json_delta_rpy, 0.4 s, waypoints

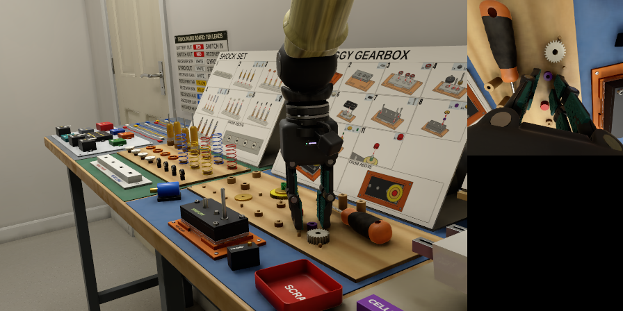R 810 -182 22, 0 0 -100, -65 76 0, 28. Camera 213 -557 291, 73 64 -24, 65 -76 -6

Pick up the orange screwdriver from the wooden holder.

{"arm": {"position": {"x": 0.3, "y": 0.7, "z": 45.8}, "rotation": {"roll": 0.0, "pitch": -0.1, "yaw": 0.0}}}
